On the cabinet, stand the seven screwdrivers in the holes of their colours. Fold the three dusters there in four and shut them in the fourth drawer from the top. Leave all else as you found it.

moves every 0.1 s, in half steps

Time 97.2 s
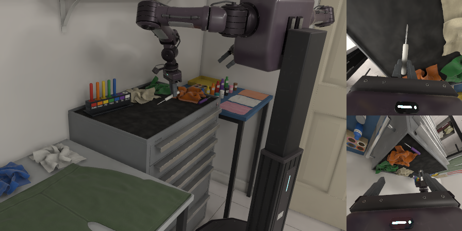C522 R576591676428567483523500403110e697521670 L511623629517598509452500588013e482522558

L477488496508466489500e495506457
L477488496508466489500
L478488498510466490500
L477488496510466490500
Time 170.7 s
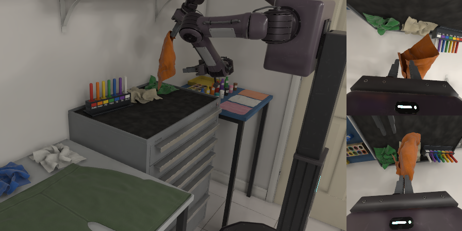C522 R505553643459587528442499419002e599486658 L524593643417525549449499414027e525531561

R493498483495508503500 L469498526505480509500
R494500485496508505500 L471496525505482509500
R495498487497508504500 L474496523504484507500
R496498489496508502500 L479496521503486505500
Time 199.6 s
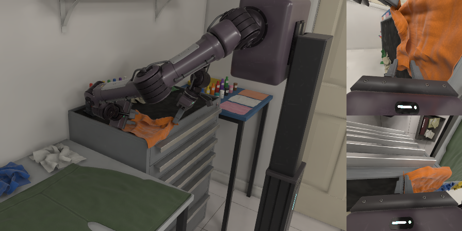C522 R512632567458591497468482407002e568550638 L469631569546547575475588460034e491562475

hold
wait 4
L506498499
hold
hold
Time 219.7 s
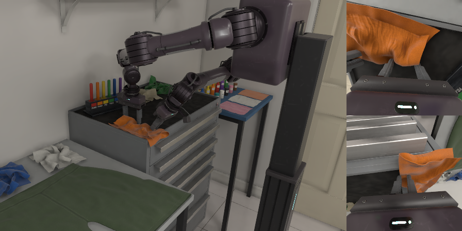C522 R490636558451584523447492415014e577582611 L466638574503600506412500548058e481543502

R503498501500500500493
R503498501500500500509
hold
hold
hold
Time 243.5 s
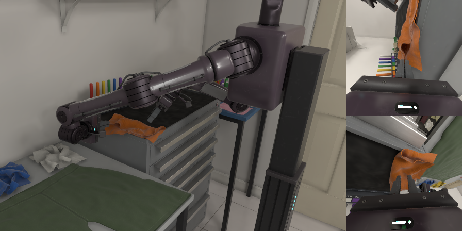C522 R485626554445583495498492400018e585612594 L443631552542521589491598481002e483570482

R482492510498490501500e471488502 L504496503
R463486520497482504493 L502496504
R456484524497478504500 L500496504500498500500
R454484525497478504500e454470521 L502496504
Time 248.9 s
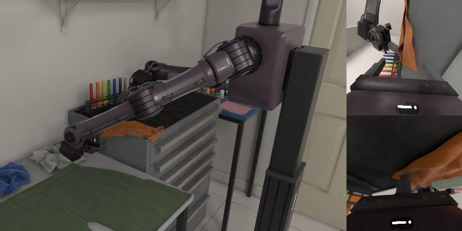C522 R449637569453583471553500415000e557588604 L442637552538504592499600497104e486578483

R510502518
R510502518
R511502517
R510502515
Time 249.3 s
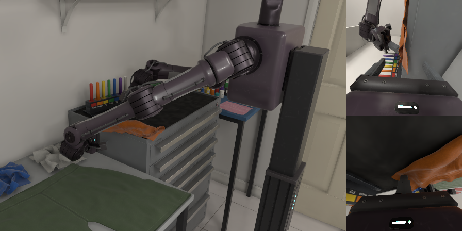C522 R450637572454584471552500415000e558589606 L442637552538504592499600497104e486578483

R509502513
R509502511
R507502508
hold
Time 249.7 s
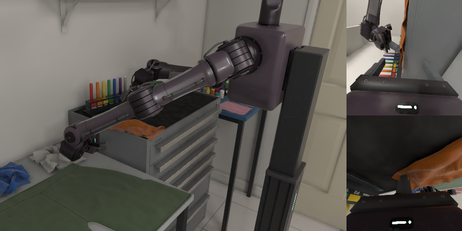C522 R451637574454584471552500415000e558589607 L442637552538504592499600497104e486578483

hold
hold
L504494503498500501493
L504490503498500501480
L504486503496500502500
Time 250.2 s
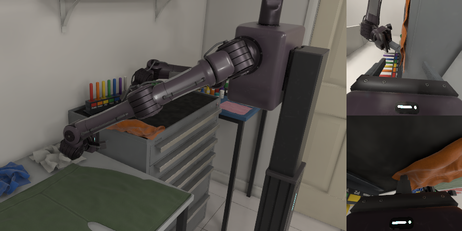C522 R451637574454584471552500415000e558589607 L441636552538505592498600496094e486578482

L505482504496500502465
L504478503496500502500
L503478505495500503472
L501480506493500504500
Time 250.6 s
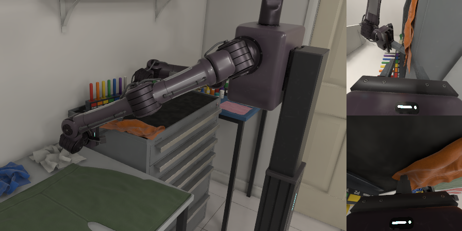C522 R451637574454584471552500415000e558589607 L441632553538508592497600493053e485575478

L504482507490500503476
L508484510490500503500
L509488513493500504497
L511492517495500503500
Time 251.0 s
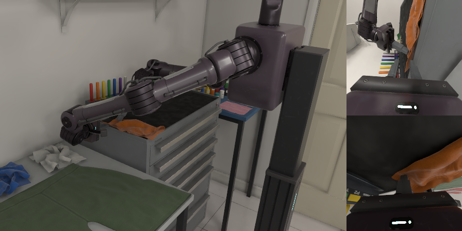C522 R451637574454584471552500415000e558589607 L442629556538516591494599486028e485572474

L513496520
L513498520498500501500
L512500518
L511500517
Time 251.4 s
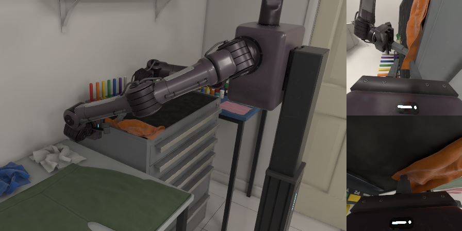C522 R451637574454584471552500415000e558589607 L444630560538517591493599484028e486573474

L510500515498500501497
L509498511
L508498507
L507498505
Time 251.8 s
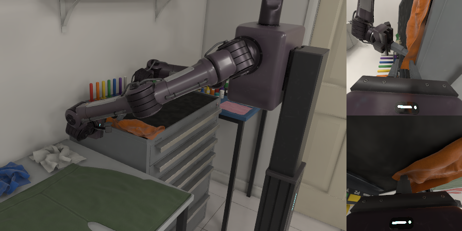C522 R451637574454584471552500415000e558589607 L444630562538518591493598484026e486573474

hold
hold
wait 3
L505498502498500501500
L506498503494500501503
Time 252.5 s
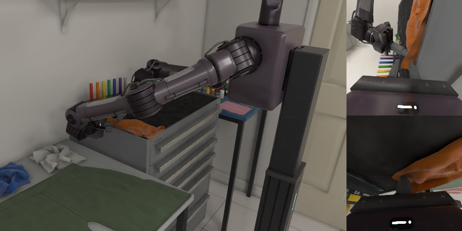C522 R451637574454584471552500415000e558589607 L445630562538519591493598483025e486573474

L507500505489500504500
L506500506488500507504
L507500508485500506500
L508502510483500507500
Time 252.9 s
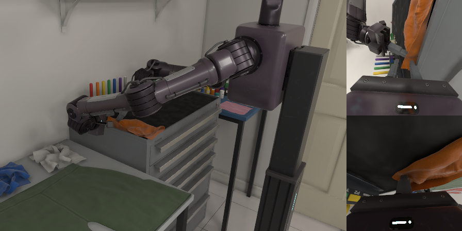C522 R451637574454584471552500415000e558589607 L445630563537528589489596474029e486572472

L508502510483500507500
L508502507483500507503
L507500505485500506500
L506500506489500504500
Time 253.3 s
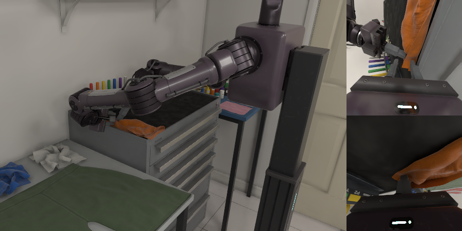C522 R451637574454584471552500415000e558589607 L446631565535542584484591461032e485570471

L506500506493500504500
L506500503495500503500
L505498502
L504498503498500501500
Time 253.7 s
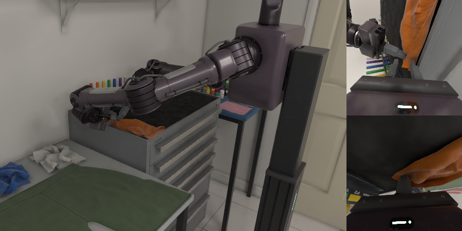C522 R451637574454584471552500415000e558589607 L446631566534545582483589458032e485569470

hold
L504498500
hold
L503496496
L501492493500500500503
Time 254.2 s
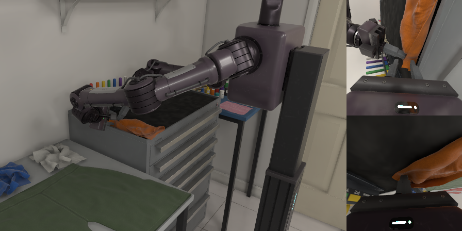C522 R451637574454584471552500415000e558589607 L446631566534545582482589458032e485569470

L499488487
L497488481500500500504
R505502502 L495486478502500499500
L495486478504500498506
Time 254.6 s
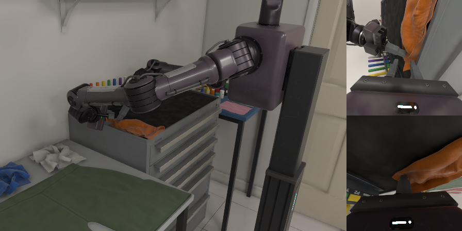C522 R451637574454584471552500415000e558589607 L445629562534545582483589458033e485567468

L496488480510500497500
L496492480515500494500
L496494480518500492500
L495494482518500492504
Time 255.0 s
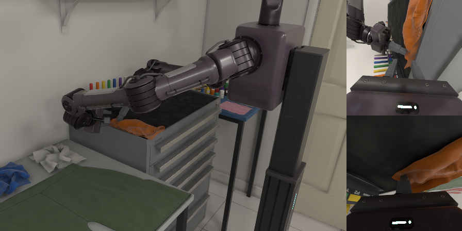C522 R451637574454584471552500415000e558589607 L442627556536534587487594468038e485567469

L496494484518500492500
L496494484517500493505
L497498481517500493500
L496500480515500494506
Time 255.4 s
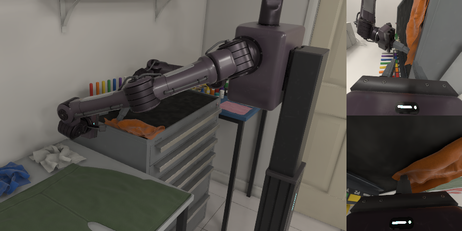C522 R451637574454584471552500415000e559589607 L440627552538520590493598481047e484569473

L495506478510500497500
L495510478506500499507
L493510479505500497500
L493510479505500497508
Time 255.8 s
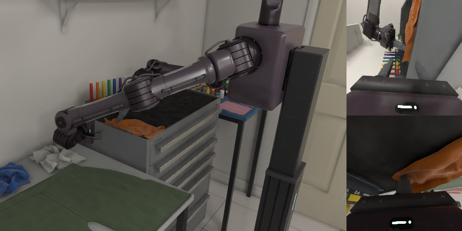C522 R451637574454584471552500415000e559589607 L438629547539513591495599487060e484570477

L494514481506498499500
L496516484505498497505
L500516491504500498500
L504516498504500498503
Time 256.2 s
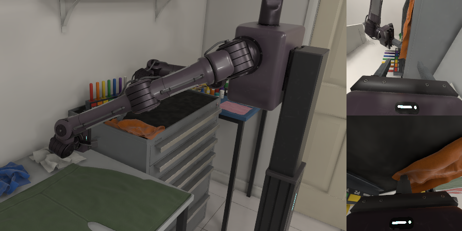C522 R451637574454584471552500415000e559589607 L436633543538509592497600491073e484574483

L504510500504500498500
L506506499
hold
R505502502
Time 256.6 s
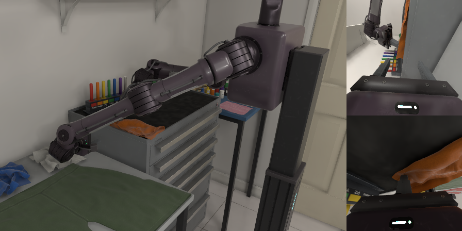C522 R451637574454584471552500415000e559589607 L436635543539507592498600493076e485578487

L505496502
hold
hold
hold
hold
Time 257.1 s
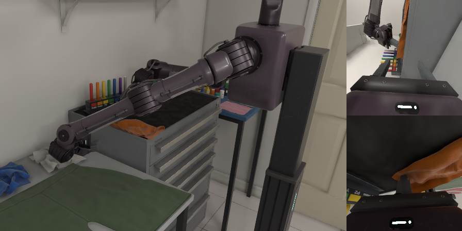C522 R451637574454584471552500415000e559589607 L435636543539507592498600493076e485578487

L507494501
L509494500
hold
L507494501
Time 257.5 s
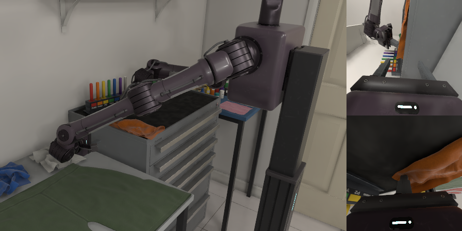C522 R451637574454584471552500415000e559589607 L436635543539507592498600493076e485577486

hold
hold
L506496503496500502500
L508496507493500504500
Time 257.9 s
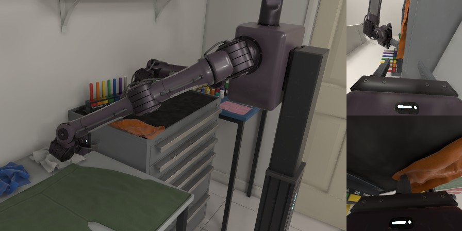C522 R451637574454584471552500415000e559589607 L436635544538509592497600491076e485577486

L510494510488502507500
L509494513482502510503
L510494515478502510500
L510494515478502510500
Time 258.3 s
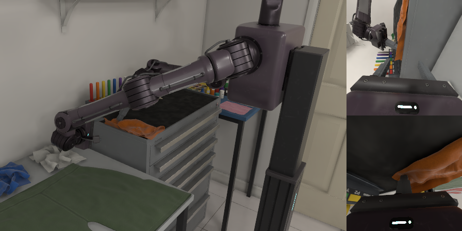C522 R451637574454584471552500415000e559589607 L437635547539525589490597478076e483570480

L510494515478502510500
L510494515476502511500
L509494516476502511500
L510494515476504511500
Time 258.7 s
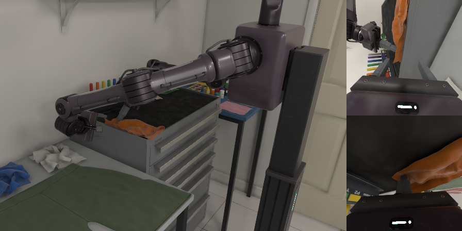C522 R451637574454584471552500415000e559589607 L438634550537543582482590461079e482564475

L510494515476504511500
L510496518478502510503
L512500521484500509500
L515506524491500505500
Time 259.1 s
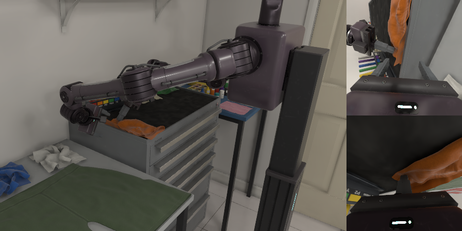C522 R451637574454584471552500415000e559589607 L440634554535557575475582449082e482561473

L518508524e495504512
L517510527e498504513
L516512525
L514516522
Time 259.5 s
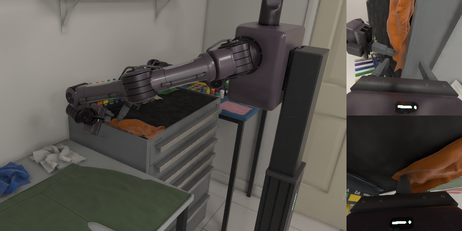C522 R451637574454584471552500415000e559589607 L442637559535557574475582449082e482562473

R505502502502500499500 L512522514
L507524505
L502520495
R504502500 L497512486
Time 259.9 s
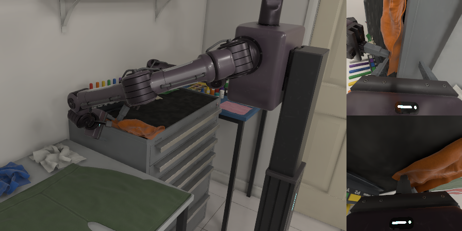C522 R451637574454584472552500415000e558589607 L443642560535557574475582449082e482565476

R503502496 L493504479
R501502493 L491498475500500500496
R499502489 L491498475
R498502488 L494496481500500500494
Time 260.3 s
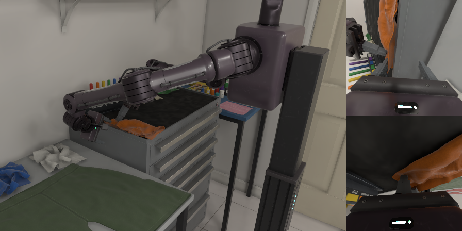C522 R450637572454584472552500415000e558589606 L440642554535557574475582449078e482564476

R499502489 L497496486
R502502492 L500496491
L502498495
L504498498
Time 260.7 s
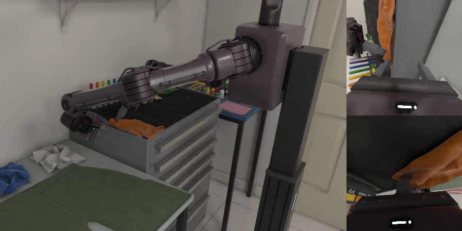C522 R449637571454584472552500414000e557588605 L439642553535557574475582449076e482564476

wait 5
L502500499
hold
hold
R504502500
hold
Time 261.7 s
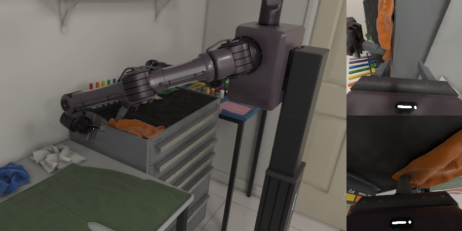C522 R449637571454584472552500415000e557588605 L439642552535557574475582449076e482564477

L505496502
L506494503
L507490505
L508488507
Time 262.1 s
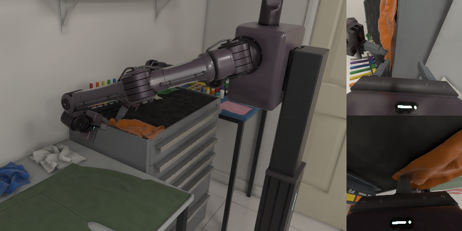C522 R449637571454584472552500415000e557588605 L439641553535557574475582449076e482563476

L509486509500502500503
L510482510
L510482510500500500504
L510484510
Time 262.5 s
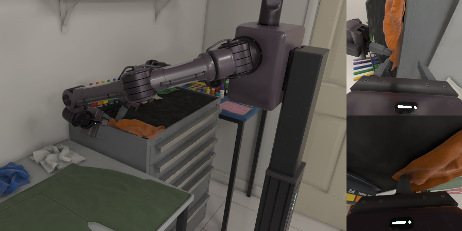C522 R449637571454584472552500415000e557588605 L440638555535557574475582449080e482562475

L511488512
L511492517
L511500517
L514502517
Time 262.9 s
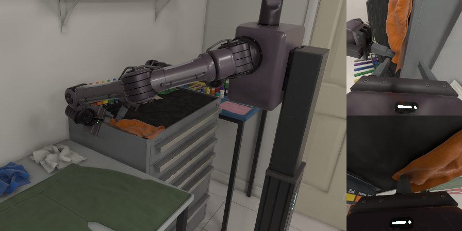C522 R449637571454584472552500415000e557588605 L442637559536557574475582449080e482563474

L511502517
L509506513
L508510510
L506514503
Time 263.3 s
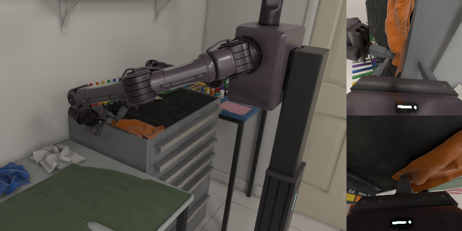C522 R449637571454584472552500415000e557588605 L443639561536557574475582449080e482564475

L504516500
L504518500
L503518501
L504518500
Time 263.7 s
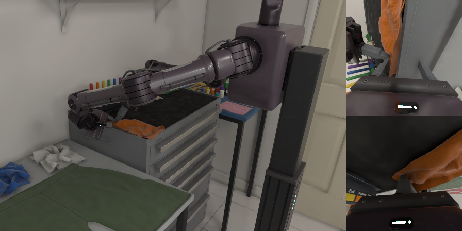C522 R449637571454584472552500415000e557588605 L443643561536557574475582449080e482566478

L503516496
L500510491
L498502488
L497498486
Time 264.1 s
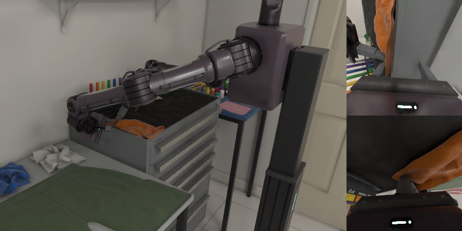C522 R449637571454584472552500415000e557588605 L443646559536557574475582449080e482567479

L496494484
L497488486
L498484488500500500497
L498486488
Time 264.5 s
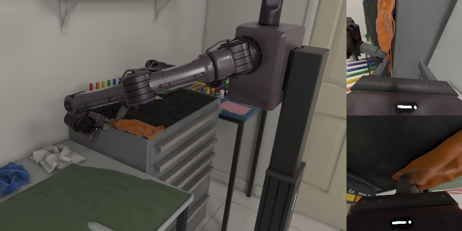C522 R449637571454584472552500415000e557588605 L441644556536557574475582449080e482565478

L498490488498500501495
L498492488
L499494489
L501496493
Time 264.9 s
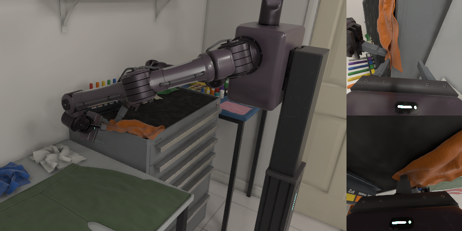C522 R449637571454584472552500415000e557588605 L439643553535558574475582448075e482564477

hold
L504498500
hold
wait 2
L506492503502500499486
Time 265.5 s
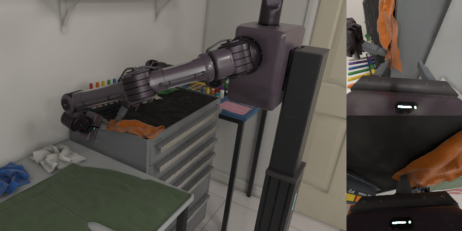C522 R449637571454584472552500415000e557588605 L439643553535558574475582448075e482564477

L507486505504500498474
L507484508504500498500
L507486508504500498462
L508486507504500498500
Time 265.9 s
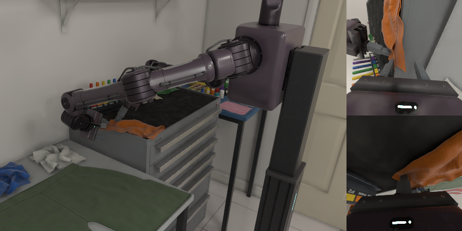C522 R449637571454584472552500415000e557588605 L440640554536555575476583450056e482564477

L508486507504500498476
L508484507
L508484507504500498490
L507486508504500500490
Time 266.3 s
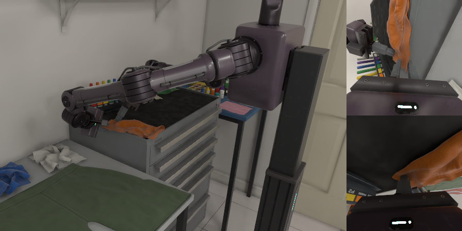C522 R449637571454584472552500415000e557588605 L441637556537553577477585453014e482563476

L507486508504500500493
L508486507504500498493
L508486507504500498485
L506490503502500499500
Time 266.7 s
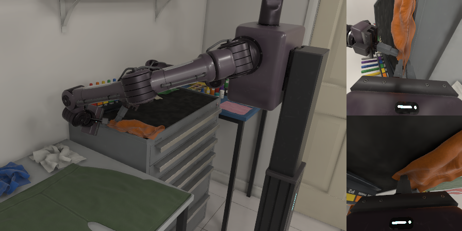C522 R449637571454584472552500415000e557588605 L441634557538550578478587455005e482564475

L505496502
hold
hold
hold
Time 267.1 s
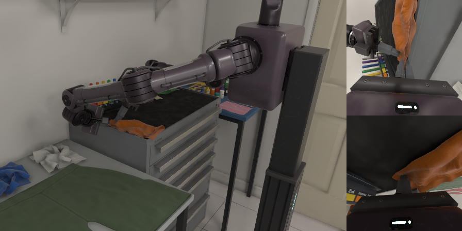C522 R449637571454584472552500415000e557588605 L442634558538550578478587455002e482563475

hold
R507494501
R511484503
R513468507
